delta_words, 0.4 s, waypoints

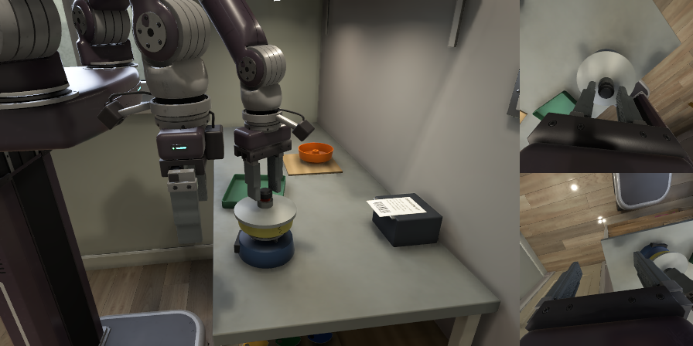R -94 230 391, 0 100 0, -8 0 100, 94. L 2 290 571, 1 100 0, -79 0 -61, 39. Base. Camera 437, -1 41 91, 100 2 0

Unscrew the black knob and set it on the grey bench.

R right 0 L right 1 cw 23
